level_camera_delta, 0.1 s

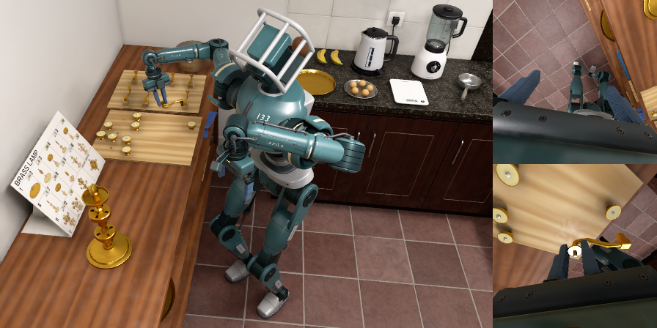R -323 1218 1686, 20 96 -19, 79 -5 61, 21. L 6 964 941, 0 100 0, -64 0 76, 110. Base. Camera 1407, 3 68 73, 100 -4 0

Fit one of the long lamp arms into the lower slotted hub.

R503490434498447500479 L500500500 B500500500
